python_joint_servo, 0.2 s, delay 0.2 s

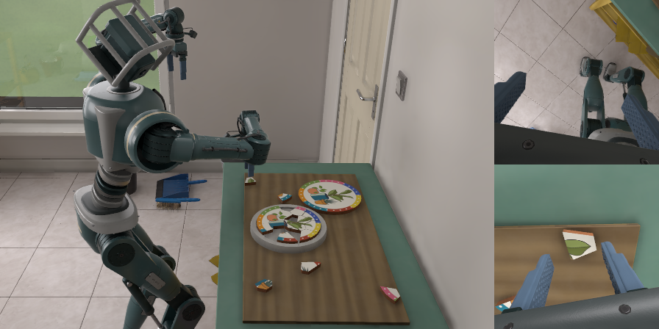R joints 76 8 -88 75 -104 87 -95, 486 13 73, 0 -1 -100, 31 95 -1, 55. L joints 143 66 -106 114 -57 111 -129, 329 301 399, 0 -1 -100, 0 -100 1, 110. Torso joints 385. Base. Camera -418 -1526 1033, 45 77 -47, 87 -50 1
right.servo_j([1.323, 0.142, -1.535, 1.309, -1.816, 1.519, -1.655])
right.gripper.move(0.055)
left.servo_j([2.493, 1.158, -1.856, 1.986, -0.994, 1.929, -2.258])
left.gripper.move(0.110)
torso.move(0.385)
base.move(0.000, 0.000, 0.000)

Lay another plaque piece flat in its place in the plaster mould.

right.servo_j([1.319, 0.125, -1.537, 1.288, -1.820, 1.503, -1.680])
